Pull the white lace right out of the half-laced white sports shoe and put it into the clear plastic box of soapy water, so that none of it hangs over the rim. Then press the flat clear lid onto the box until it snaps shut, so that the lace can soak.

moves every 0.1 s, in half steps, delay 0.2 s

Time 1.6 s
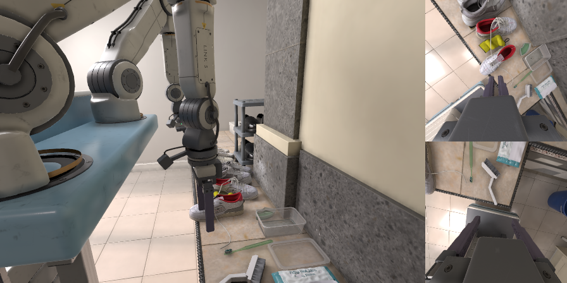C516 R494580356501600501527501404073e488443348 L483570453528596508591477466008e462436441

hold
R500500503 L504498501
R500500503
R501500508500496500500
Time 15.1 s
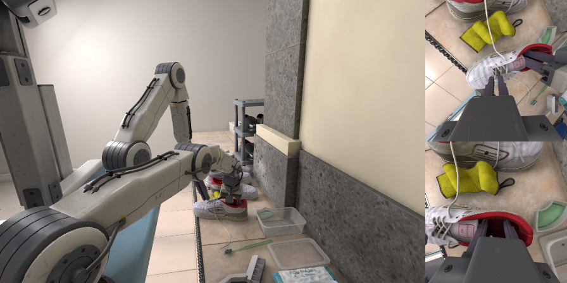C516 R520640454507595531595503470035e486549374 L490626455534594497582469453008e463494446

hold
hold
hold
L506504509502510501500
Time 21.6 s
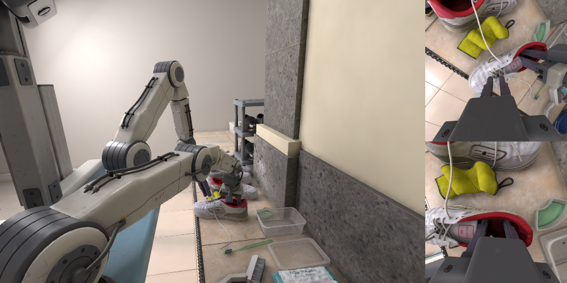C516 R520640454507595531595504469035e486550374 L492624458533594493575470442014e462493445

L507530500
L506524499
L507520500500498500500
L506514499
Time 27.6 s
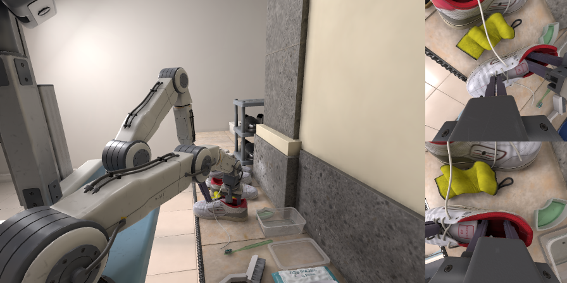C516 R520640454507595530595503468035e486551374 L493630459533594496579470446003e466498449

L487494468
L485496466
L485496469
L484498468
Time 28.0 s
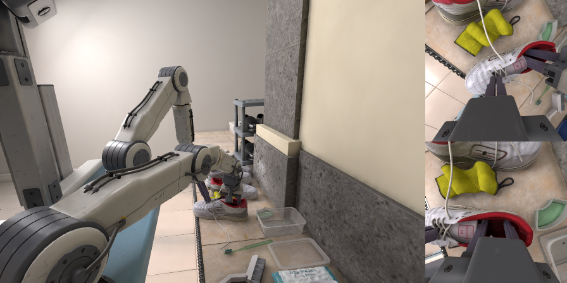C516 R520640454507595531595503469035e486550374 L492630455533594495579470446002e465497448

L482498467
L482498464
L482498467
L486500472
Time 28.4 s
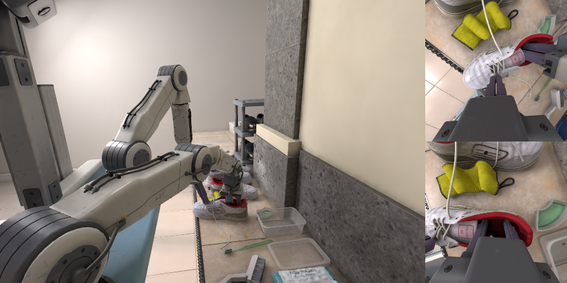C516 R520640454506595531595503470035e486550374 L490629452534594496579469446002e465496447

hold
hold
hold
hold
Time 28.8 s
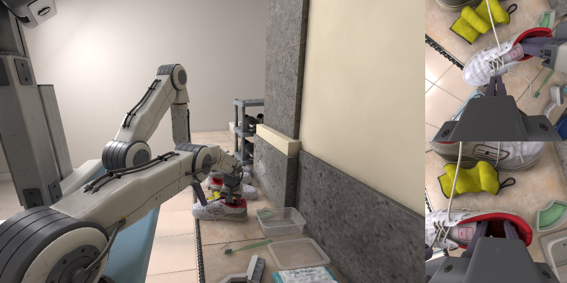C516 R519640454505595531596504471036e486550374 L488629448534594496579469446002e465495446

hold
L500500500500500500500
hold
hold
hold
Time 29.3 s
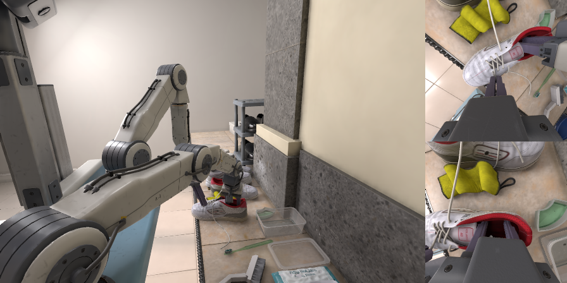C516 R520640454505595531595504470036e486550374 L488629448534594496579470446002e465495446

hold
L500500500500500500500
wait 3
L498500499500500500512
hold
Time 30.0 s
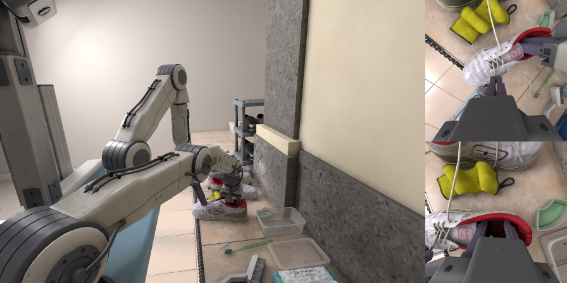C516 R520640454506595531595504469036e486550374 L488629448534594497578469446002e465495446

hold
hold
L502496501497502500500
L501478506496504502500
L502466514496508502500
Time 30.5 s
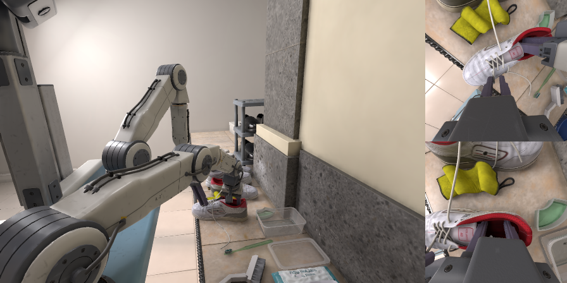C516 R520640454506595531595504469036e486550374 L488629448534594497578469446014e464495446

L507466528498520503500
L511476538499528502500
L512484541502534501500
L510490537500530500500
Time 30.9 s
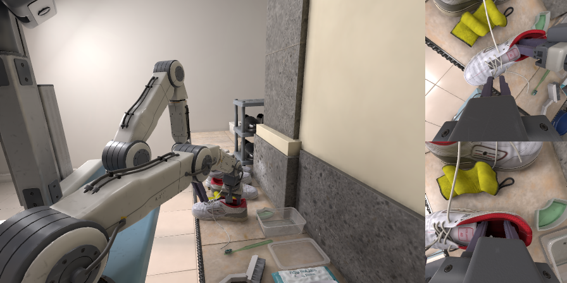C516 R520640454506595531595504469036e486550374 L489624450534594493576469443014e462492444

L507494525500522500500
hold
hold
hold
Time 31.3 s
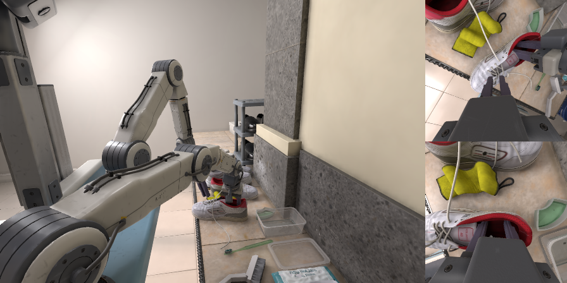C516 R520640454506595531595504469036e486550374 L490622455532594489567469432014e461492444

hold
L502510497508504499497
L506518492514510498496
L507524488518512496500
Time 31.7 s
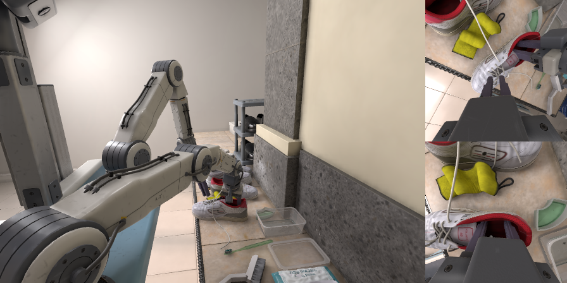C516 R520640454506595531595504469037e486550374 L491622456532594487564469430014e461492444

L506526489518514496500
L503526492515510496500
L504526495
L505526496
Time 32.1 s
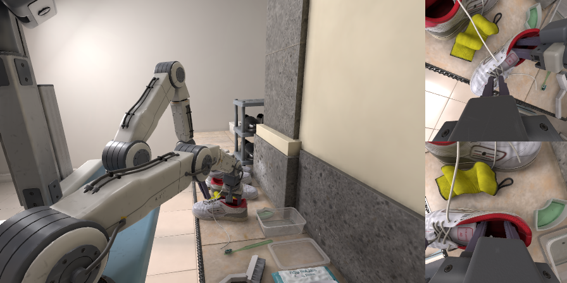C516 R520640454507595531595504469038e486550374 L492625455533594493560474424010e464494445

L508524499
L507516500
hold
L503506500502500501495
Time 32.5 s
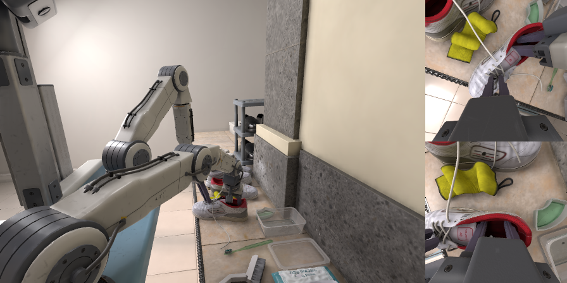C516 R520640454507595531595503469038e486550374 L492630454534594496557476422010e466497447

L503506500500500500495
hold
hold
hold
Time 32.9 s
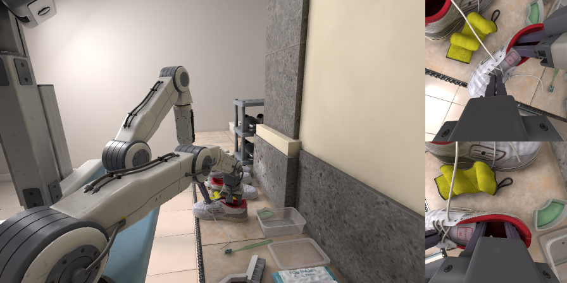C516 R521640454507595531595503469039e486551374 L493630454534594497557477421003e466497447

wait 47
L496500492499494502500
L490494483493486502500
L484492471489478504500
L481494466486474505500
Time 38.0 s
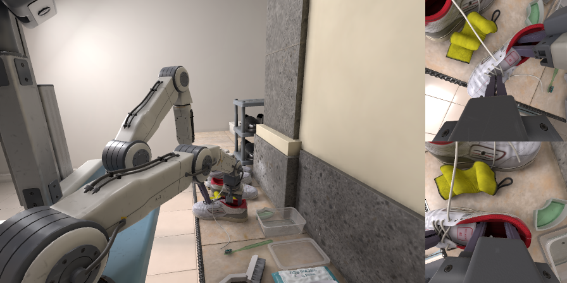C516 R521640454507595531595503468039e486551374 L492630454534594497558476422003e466497447

L479496462484474505500
L480498460482474507500
L477498453480474507500
L477500451478474509500
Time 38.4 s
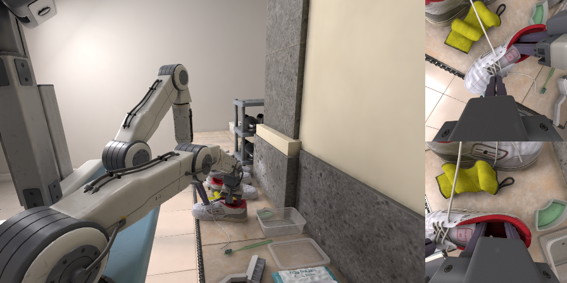C516 R520640454506595531595503470039e486550374 L491629450533594496568473431003e466496446

L475500449478474509500
L474502448480478510500
L478502456484484508500
L482502467
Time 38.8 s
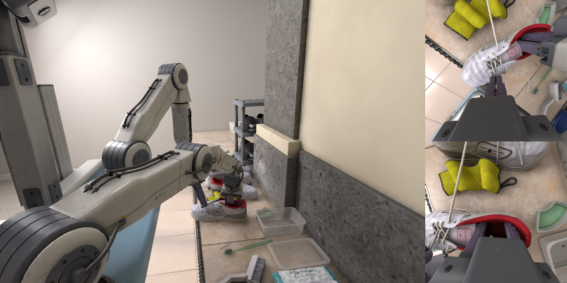C516 R519640453504595531597504475039e486549374 L488628445531595492579470447003e466495445

hold
hold
hold
hold
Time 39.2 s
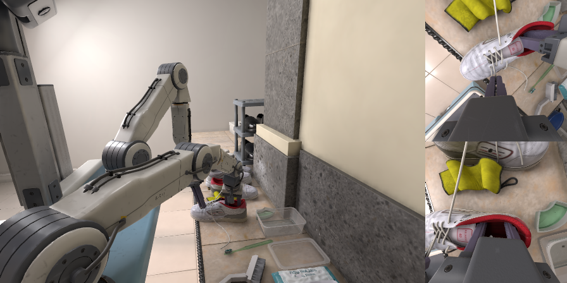C516 R519640453504595531597504475039e486549374 L487628442530595490583469453003e466495445

L492502484495502504500
L492502487
L497502500
L500502513495502504511
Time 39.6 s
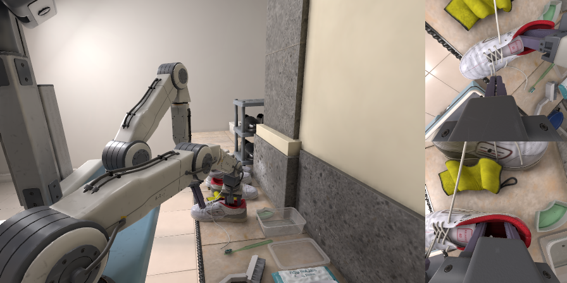C516 R519640453505595531597504474039e486549374 L487628442530595490583469453003e466495445

L500502513
hold
L499502504
L499496504500500500500
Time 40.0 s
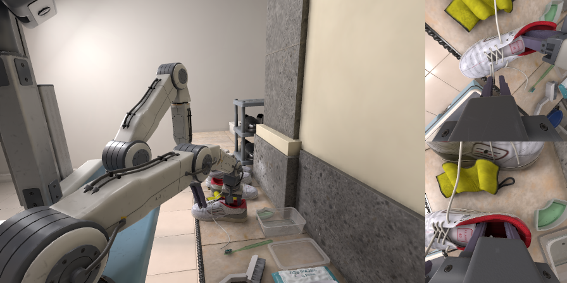C516 R520640453506595530596503471039e486550374 L487628444528595488583469453014e465495445

L498480506
L499462512504504498500
L502462521509514494500
L507472528515524494500
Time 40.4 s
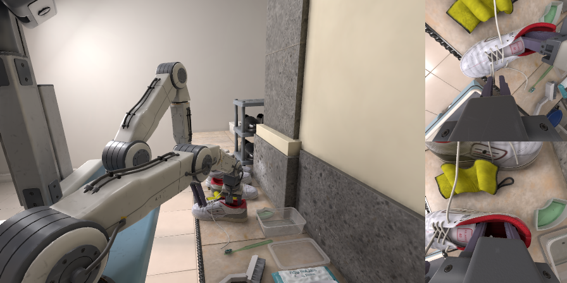C516 R520640453506595530595503470039e486550374 L487627445528595488583469453014e465494445

L511484533519532491500
L514488535522534491500
L514492535522532491500
L510494530519526494500
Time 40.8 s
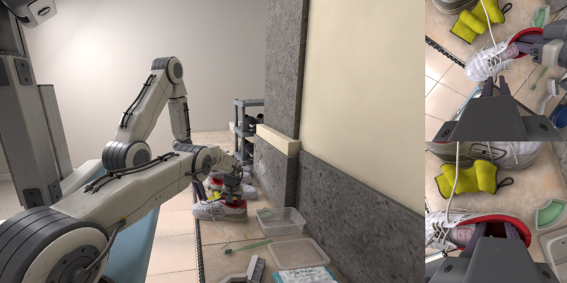C516 R520640454506595530595503469039e486550374 L488622449531595492574471440014e462490441

L507496520512518497500
hold
hold
hold
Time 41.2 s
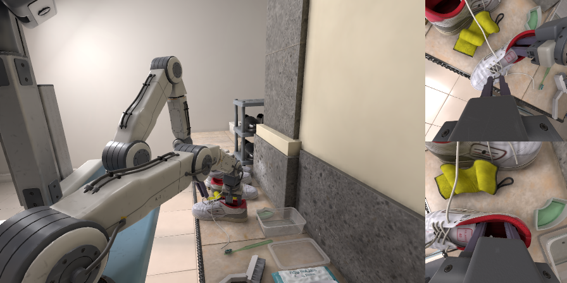C516 R520640454507595530595503469039e486550374 L489621453533594496564475428014e461490441

hold
hold
hold
hold
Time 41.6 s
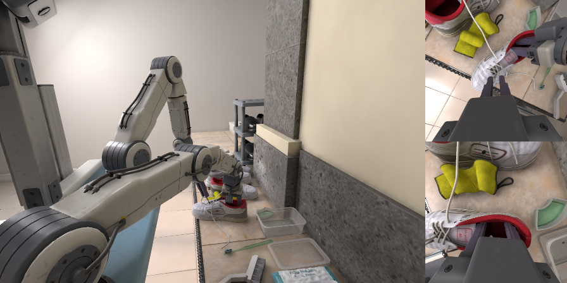C516 R520640454507595530595503469039e486550374 L489621454533594496563475427014e461490441

hold
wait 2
L504504508496488499500
L506506515490476500500
L510510520487466500500
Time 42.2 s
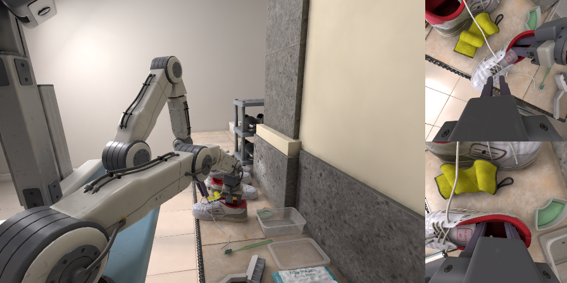C516 R520640454507595530595503469039e486550374 L489621454533594496564475427014e461490441

L512512521486460502500
L511518516484458501500
L511524508483458503500
L510528503483458503500
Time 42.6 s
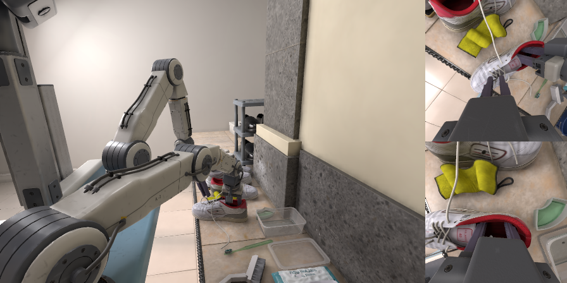C516 R520640454507595530595503469039e486550374 L491623457533594496576471442014e462491443

L510528500486460502500
L506524495489468502500
L502518487494478501500
L502516484
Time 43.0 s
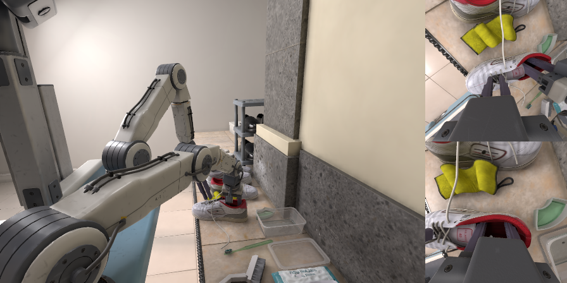C516 R520640454507595530595503469039e486550374 L492627457533594495587467464014e464495446

L503514482
L503512490
L502506494
L502506494497502500493
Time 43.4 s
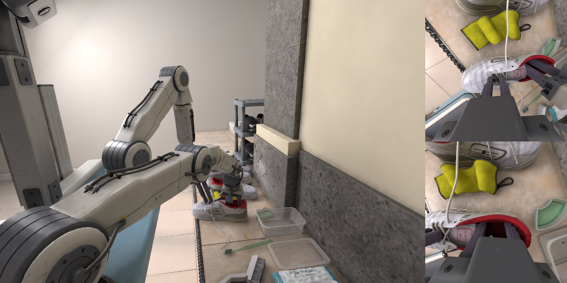C516 R520640454507595530595503469039e486550374 L493630455533594496590467470014e466497447

L501506496497500500493
L501506496497500500493
hold
hold
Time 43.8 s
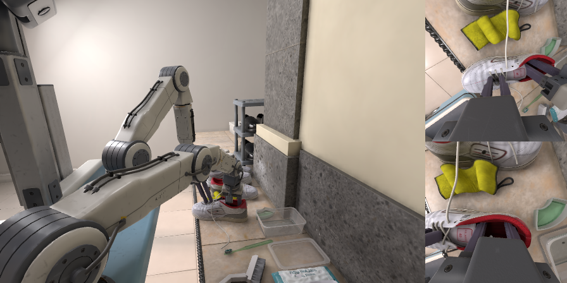C516 R520640454506595530595503469039e486550374 L493630455533594496590467470014e466497447

L504506495498500499495
hold
hold
hold
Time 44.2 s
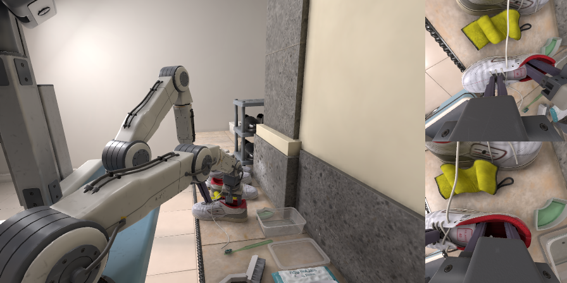C516 R520640454506595530595503469039e486550374 L493630455533594496590467471000e466497447

hold
L498494499500504500506
L494484501501508498510
L490470503504516498500
L486460505508524499504
